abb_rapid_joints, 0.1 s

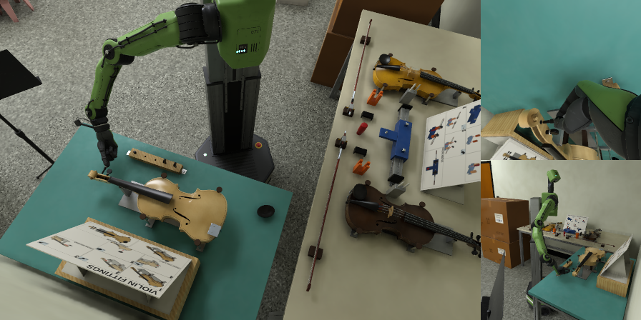R joints -41 54 51 44 -120, 228 -609 99, 100 -1 -2, -2 13 -99, 0, tips 15 38 124, 16 55 126, 7 45 62, -10 42 56. Torso joints 858. Base. Camera 907 -223 1289, -44 13 -89, 22 98 3
MoveAbsJ [-41.1,54.0,51.2,44.0,-120.0], vmax, fine, tool0;
g_MoveTo 0.0;
Set_thumb [14.8,38.2,124.4];
Set_index [16.1,54.9,125.9];
Set_middle [6.6,45.3,62.3];
Set_ring [-10.0,42.3,55.8];
Set_torso [858.0];
Set_base [0.0,0.0,0.0];

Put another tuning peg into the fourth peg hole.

MoveAbsJ [-42.6,55.6,53.2,41.5,-119.7], vmax, fine, tool0;
Set_thumb [16.8,51.0,120.4];
Set_index [18.2,42.3,121.7];
Set_middle [6.6,44.6,62.8];
Set_ring [-10.0,41.8,56.1];
Set_torso [855.2];
Set_base [0.1,0.0,0.0];
